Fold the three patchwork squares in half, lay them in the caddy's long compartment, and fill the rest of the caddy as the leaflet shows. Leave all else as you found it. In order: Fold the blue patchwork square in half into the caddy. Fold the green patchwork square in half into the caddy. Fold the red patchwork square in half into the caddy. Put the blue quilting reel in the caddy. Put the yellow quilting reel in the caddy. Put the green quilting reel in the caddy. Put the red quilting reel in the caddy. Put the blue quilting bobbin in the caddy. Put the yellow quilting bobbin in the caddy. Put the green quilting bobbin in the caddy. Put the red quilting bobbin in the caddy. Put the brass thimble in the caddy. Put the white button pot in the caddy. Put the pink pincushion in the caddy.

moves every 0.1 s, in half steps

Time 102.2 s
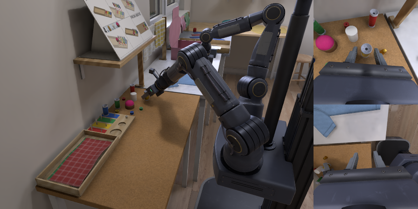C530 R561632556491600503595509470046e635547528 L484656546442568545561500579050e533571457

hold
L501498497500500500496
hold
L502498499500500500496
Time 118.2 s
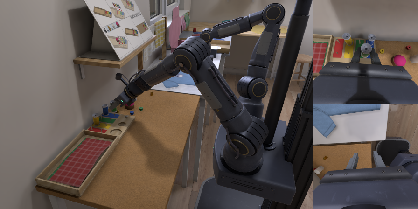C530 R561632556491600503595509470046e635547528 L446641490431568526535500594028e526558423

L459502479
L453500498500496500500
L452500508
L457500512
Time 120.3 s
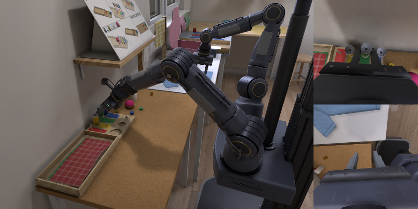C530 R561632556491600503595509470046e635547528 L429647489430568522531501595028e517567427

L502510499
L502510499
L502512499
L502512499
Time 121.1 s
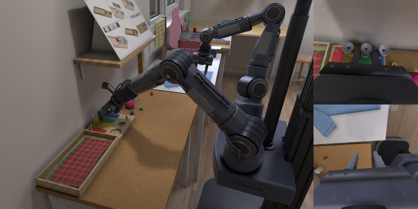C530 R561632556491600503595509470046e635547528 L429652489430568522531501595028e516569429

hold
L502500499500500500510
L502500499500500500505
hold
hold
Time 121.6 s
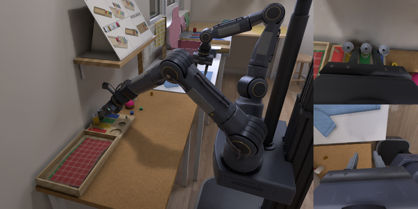C530 R561632556491600503595509470046e635547528 L429652489430568522531501595037e516569429

hold
hold
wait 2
L509490495
L517482493
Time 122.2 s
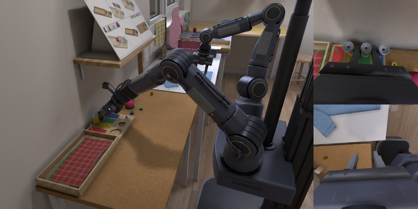C530 R561632556491600503595509470046e635547528 L430652489430568522531501595033e516568429

L526472490
L533468489
L538464491
L545464494500500500504
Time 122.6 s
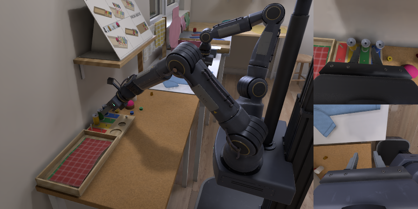C530 R561632556491600503595509470046e635547528 L437645487430568522531501595033e521562426

L549472510500506500500
L550484529500510500508
L549494544500512500500
L551500552500514500503
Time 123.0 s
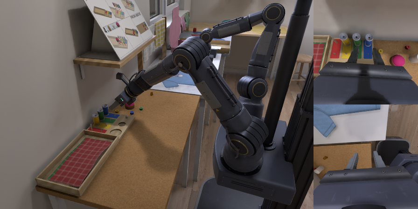C530 R561632556491600503595509470046e635547528 L447642494432568527537501593044e526558425

L551500556502516499500
L547502556502514499504
L539502559500514500500
L533500564500514500500
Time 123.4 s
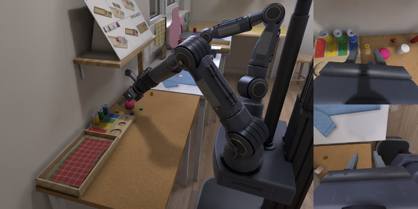C530 R561632556491600503595509470046e635547528 L455642504435568533546500589048e528558430

L528498567500514500500
L524500569500512500500
L520500569500512500500
L521500571502512499500
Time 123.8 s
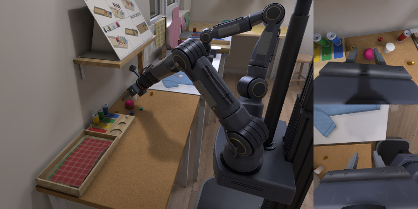C530 R561632556491600503595509470046e635547528 L461643521439568540555501584048e527562436

L521500571503514501500
L520498569501512502500
L521498571500512500500
L520498569500512500500
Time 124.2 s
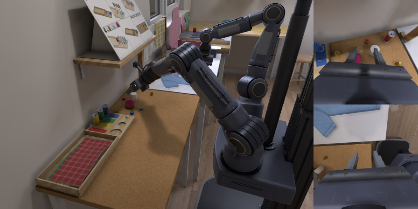C530 R561632556491600503595509470046e635547528 L465643536443568545562500579048e525567443

L520500569501514502500
L521500568501514502500
L520500566502512499500
L516500562502510499500
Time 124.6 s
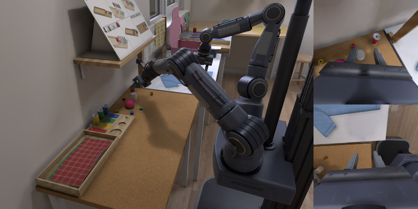C530 R561632556491600503595509470046e635547528 L469643550447568550569500573048e523574450

L511504553
L506506545
L501506536
L501504527
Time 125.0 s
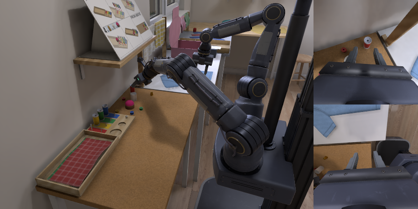C530 R561632556491600503595509470046e635547528 L469645560448568551570500572048e523581458

L501502515
hold
L501498497
hold
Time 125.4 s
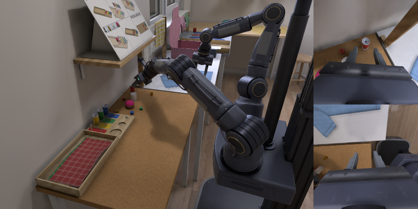C530 R561632556491600503595509470046e635547528 L470645561448568551570500572048e523583459

L499498498
L493506504
L487514509
L483522514
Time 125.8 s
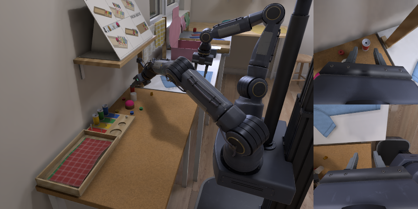C530 R561632556491600503595509470046e635547528 L468647563448568551570500572048e523586460

L482524517
L480524518
L480524518
L481522515
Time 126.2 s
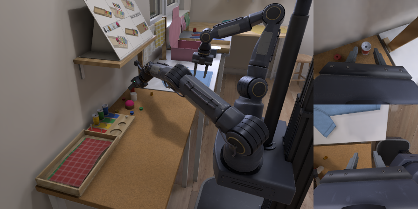C530 R561632556491600503595509470046e635547528 L463653567448568551570500572048e522594465

L484518513
L490508508
hold
hold
hold
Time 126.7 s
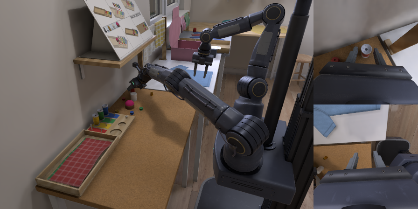C530 R561632556491600503595509470046e635547528 L462655569448568551570500572048e522600467

L501498497
L501498497498500501496
hold
hold
hold
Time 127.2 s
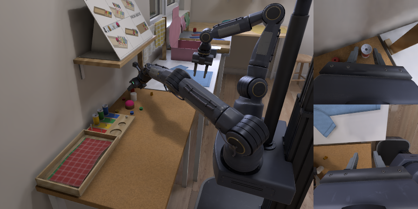C530 R561632556491600503595509470046e635547528 L462655569447568551570501572044e522600468

L501498497502500499496
hold
L501498497500500500496
hold
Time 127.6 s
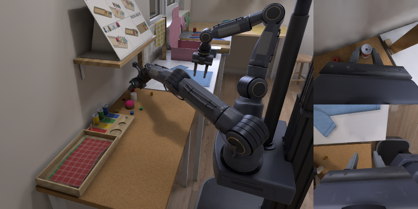C530 R561632556491600503595509470046e635547528 L461655569448568551570500572036e522600467

L501498497500500500496
hold
L501498497501500502496
hold
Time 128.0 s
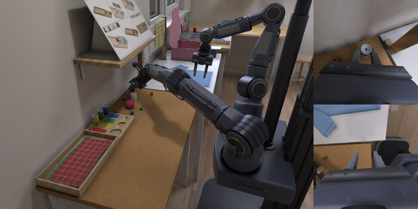C530 R561632556491600503595509470046e635547528 L461655569447568551570501572028e522600467

L501498497500500500496
L501498497
hold
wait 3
L504490495
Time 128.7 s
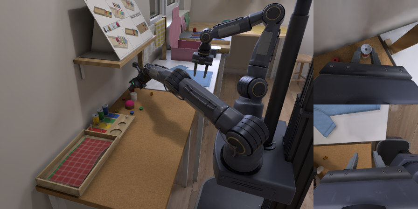C530 R561632556491600503595509470046e635547528 L461655568447568551570500572028e522600467

L506482494
L507472492
L509472491
L510466490
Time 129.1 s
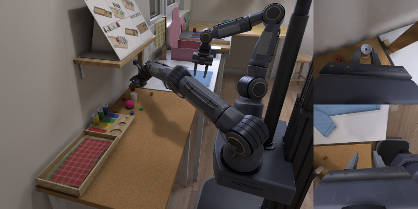C530 R561632556491600503595509470046e635547528 L463651567447568551570500572028e522596466

L512464489
L512458484
L512460480
L509468470500498500500
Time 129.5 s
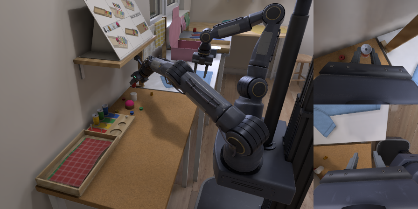C530 R561632556491600503595509470046e635547528 L465643565447568551570500572028e523589462

L503474460500496500500
L499482448500494500500
L496490443500494500500
L493496438500494500500e492462456
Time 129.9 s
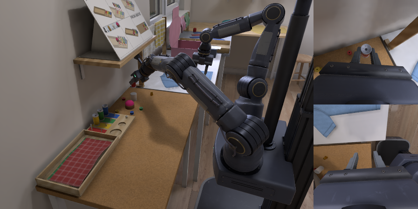C530 R561632556491600503595509470046e635547528 L465640555445568549567501574028e523579455

L492498436500492500500
L493498438499492498500
L493498438499492498500
L491496434500494500500
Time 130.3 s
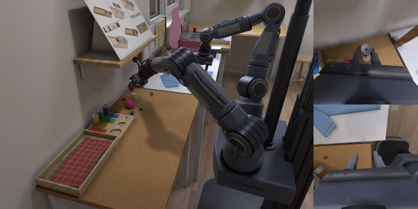C530 R561632556491600503595509470046e635546528 L463640543443568546563500577028e522572447

L494496435500494500500
L491498439500492500500
L489498438500492500500
L485500440500490500500
